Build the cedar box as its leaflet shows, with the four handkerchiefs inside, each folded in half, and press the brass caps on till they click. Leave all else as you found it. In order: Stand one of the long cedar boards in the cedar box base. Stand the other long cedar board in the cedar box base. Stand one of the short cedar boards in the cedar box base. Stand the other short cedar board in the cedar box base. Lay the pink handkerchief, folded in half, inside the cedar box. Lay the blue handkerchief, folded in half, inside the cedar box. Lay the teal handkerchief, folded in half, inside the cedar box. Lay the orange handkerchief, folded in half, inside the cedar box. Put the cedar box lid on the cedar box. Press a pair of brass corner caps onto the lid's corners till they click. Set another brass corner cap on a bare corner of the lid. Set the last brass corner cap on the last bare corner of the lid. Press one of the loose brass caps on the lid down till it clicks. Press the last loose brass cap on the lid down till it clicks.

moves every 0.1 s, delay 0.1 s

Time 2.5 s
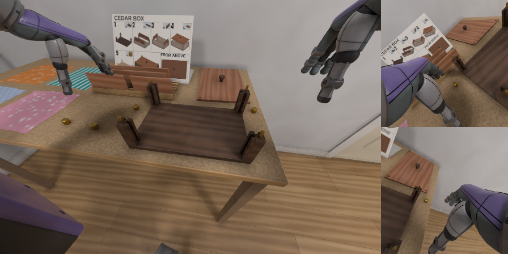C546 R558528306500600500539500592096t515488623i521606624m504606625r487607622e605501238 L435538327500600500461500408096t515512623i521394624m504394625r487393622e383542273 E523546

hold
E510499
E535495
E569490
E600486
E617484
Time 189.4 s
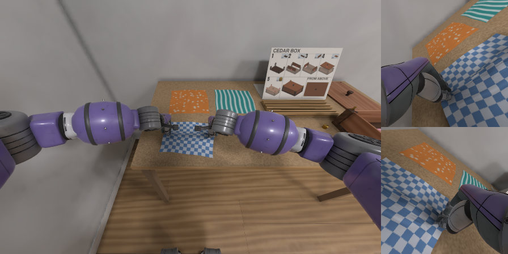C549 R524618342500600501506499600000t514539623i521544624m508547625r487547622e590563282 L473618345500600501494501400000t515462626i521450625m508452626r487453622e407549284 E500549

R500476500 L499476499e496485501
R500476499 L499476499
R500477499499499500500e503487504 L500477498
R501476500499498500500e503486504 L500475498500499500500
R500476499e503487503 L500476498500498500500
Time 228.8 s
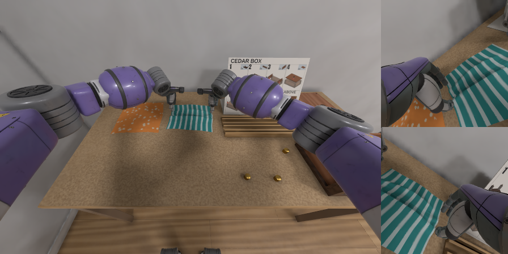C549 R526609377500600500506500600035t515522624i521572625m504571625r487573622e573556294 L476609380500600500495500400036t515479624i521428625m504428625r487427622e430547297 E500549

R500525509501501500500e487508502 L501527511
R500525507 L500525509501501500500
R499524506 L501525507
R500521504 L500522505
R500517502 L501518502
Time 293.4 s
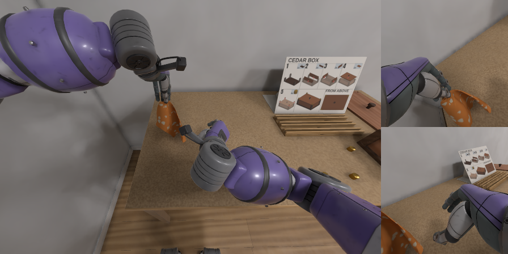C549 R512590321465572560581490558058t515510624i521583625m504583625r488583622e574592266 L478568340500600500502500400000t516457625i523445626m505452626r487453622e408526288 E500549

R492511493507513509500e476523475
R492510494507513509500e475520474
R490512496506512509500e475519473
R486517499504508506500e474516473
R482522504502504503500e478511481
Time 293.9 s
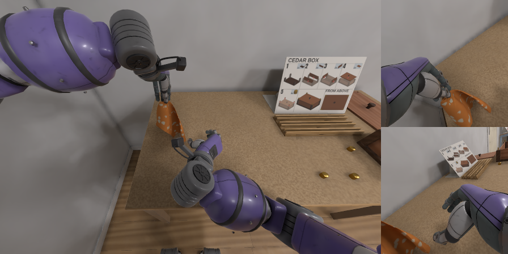C549 R507596318469559575592499539058t515510624i521583625m504583625r488583622e560603252 L478568340500600500502500400000t516457625i523445626m505452626r487453622e408526288 E500549

R480524511
R480524516
R480524520
R482522521
R485520520
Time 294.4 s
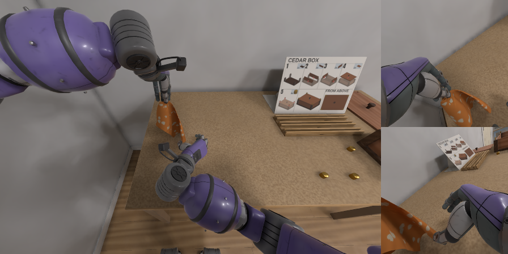C549 R497608326471558576593500536058t515510624i521583625m504583625r488583622e551604251 L478568340500600500502500400000t516457625i523445626m505452626r487453622e408526288 E500549

R489517519e491497510
R493513517
R495510513
R496508510
R497506507
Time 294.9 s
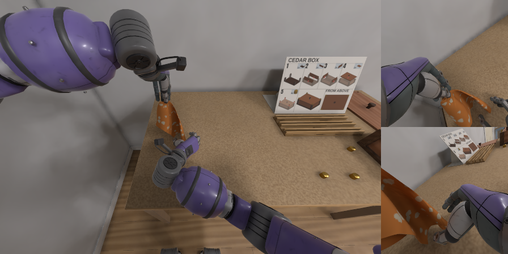C549 R492616334470558576593500536058t515510624i521583625m504583625r488583622e547602255 L478568340500600500502500400000t516457625i523445626m505452626r487453622e408526288 E500549

hold
R500500501
hold
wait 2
Rt500505500i500496500m500496500r500496500
R500500501t500506500i500495500m500495500r500495500
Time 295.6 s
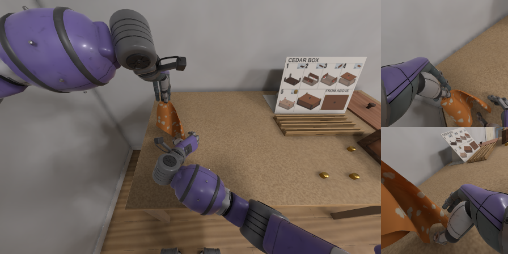C549 R491617336470558576593500537056t515511624i521582625m504582625r488583622e546602255 L478568340500600500502500400000t516457625i523445626m505452626r487453622e408526288 E500549

Rt500506500i500495500m500495500r500495500
Rt500504500i500495500m500495500r500495500
Rt500504500i500495500m500495500r500495500
Rt500504500i500495500m500495500r500495500
Ri500495500m500495500r500495500
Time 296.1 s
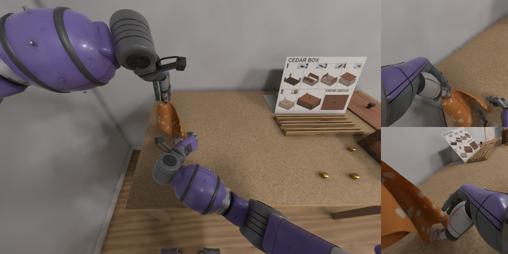C549 R491617336470558576593500537041t515518624i521574625m504575625r488575622e546602255 L478568340500600500502500400000t516457625i523445626m505452626r487453622e408526288 E500549

Rt500504500i500496500m500495500r500495500
Rt500504500i500495500m500495500r500495500
Rt500504500i500496500m500495500r500495500
Rt500504500i500496500m500495500r500495500
Rt500504500i500495500m500495500r500495500
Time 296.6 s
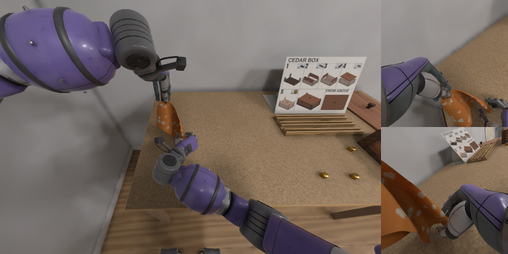C549 R491617336470558576593500537028t515524624i521567625m504567625r488567622e546602255 L478568340500600500502500400000t516457625i523445626m505452626r487453622e408526288 E500549

Rt500504500m500495500r500495500
Rt500504500i500495500m500495500r500495500
Rt500504500i500495500m500495500r500495500
Rt500505500i500495500m500495500r500495500
Rt500505500i500495500m500495500r500495500
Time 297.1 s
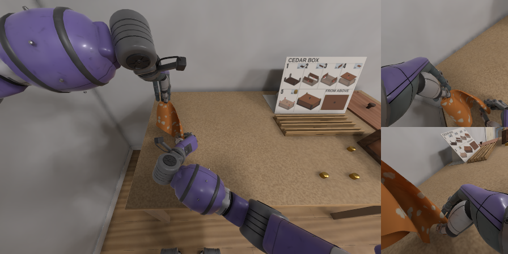C549 R491617336470558576593500537015t515530624i521560625m504559625r488559622e546602255 L478568340500600500502500400000t516457625i523445626m505452626r487453622e408526288 E500549

Rt500505500i500495500m500495500r500495500
Rt500505500i500495500m500495500r500495500
Rt499505500i500495500m500495500r500495500
Rt499505500i500494500m500494500r500495500
Rt500505500i500494499m500495500r500495500
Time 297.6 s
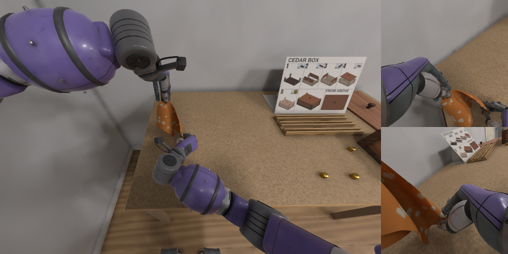C549 R491617336470558576593500537000t515537625i521552626m504550626r488550622e546602255 L478568340500600500502500400000t516457625i523445626m505452626r487453622e408526288 E500549

Rt500506500
Rt500507499i500497499
Rt502517494i499490496m501494497
Rt503528488i498483493m501490495
Rt504535482i497479490m501488493
